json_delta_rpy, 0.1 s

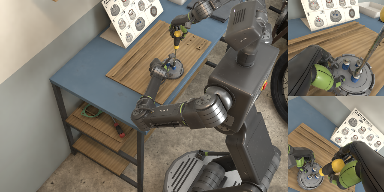R 403 -210 274, 1 0 -100, 100 -2 1, 26, tips 14 26 124, 22 67 126, 4 66 125, -13 61 121, -27 63 109. L 442 -182 57, -21 -61 -76, -94 33 -1, 10, tips 19 -28 124, 17 -63 125, 7 -44 73, -10 -41 65, -21 -39 59. Base. Camera -167 980 1434, 34 -53 -78, -84 -55 1

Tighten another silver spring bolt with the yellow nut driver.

{"right": {"rotation": {"roll": 0.1, "pitch": 0.0, "yaw": -11.7}, "grip": 0.12}, "left": {"grip": 0.14}}
